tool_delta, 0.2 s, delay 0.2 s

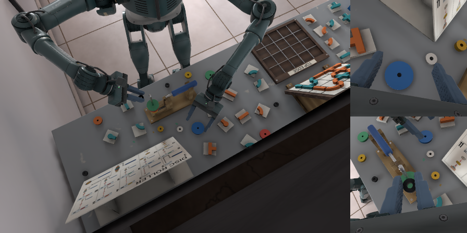R -149 769 358, 70 71 3, 4 0 -100, 19. L 72 907 295, -41 70 -58, -82 -2 57, 78. Base. Camera 981, -2 94 34, 100 2 0

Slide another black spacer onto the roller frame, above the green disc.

R513490495501500500491 L481494513497500505500 B500500500
